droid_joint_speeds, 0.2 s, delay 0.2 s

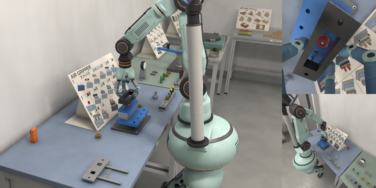R joints -5 -4 132 -3 45 7, 299 20 152, -2 -3 -100, 100 0 -2, 45, tips 0 -46 147, 17 14 144, -19 14 144. Torso joints 272. Base. Camera -218 1279 768, 30 -86 -41, -94 -34 3

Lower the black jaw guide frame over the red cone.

[0.00, 0.00, 0.02, 0.00, -0.02, 0.01, 0.79, 0.000, 0.000, 0.000, 0.000, 0.000, 0.000, 0.000, 0.000, 0.000, 0.000, 0.000, 0.000, 0.00]
